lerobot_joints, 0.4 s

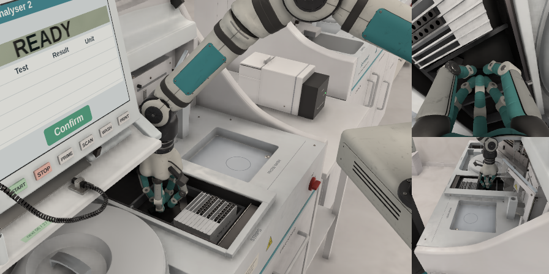R joints -58 60 80 0 39 4, 390 521 30, 0 0 -100, 60 80 0, 10, tips 0 -26 146, 24 -11 147, 5 9 150, 1 -3 146, -12 -4 148. Torso joints 878. Camera -553 695 792, 82 -24 -52, -26 -96 4
{"j1.pos": -57.6, "j2.pos": 60.3, "j3.pos": 80.4, "j4.pos": 0.2, "j5.pos": 39.0, "j6.pos": 4.3, "grip.pos": 6, "thumb_x.pos": 0.0, "thumb_y.pos": -25.7, "thumb_z.pos": 146.1, "index_x.pos": 23.9, "index_y.pos": -10.9, "index_z.pos": 146.6, "middle_x.pos": 5.4, "middle_y.pos": 8.6, "middle_z.pos": 150.3, "ring_x.pos": 0.9, "ring_y.pos": -3.0, "ring_z.pos": 146.0, "little_x.pos": -11.8, "little_y.pos": -4.0, "little_z.pos": 148.4, "t1.pos": 878.1}

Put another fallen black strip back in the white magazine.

{"j1.pos": -57.4, "j2.pos": 57.7, "j3.pos": 81.8, "j4.pos": 0.1, "j5.pos": 40.3, "j6.pos": 4.2, "grip.pos": 4, "thumb_x.pos": 0.0, "thumb_y.pos": -19.8, "thumb_z.pos": 143.6, "index_x.pos": 15.3, "index_y.pos": -5.4, "index_z.pos": 142.4, "middle_x.pos": -3.4, "middle_y.pos": -5.0, "middle_z.pos": 141.6, "ring_x.pos": 4.8, "ring_y.pos": -6.7, "ring_z.pos": 143.1, "little_x.pos": 1.0, "little_y.pos": 0.9, "little_z.pos": 140.7, "t1.pos": 878.3}
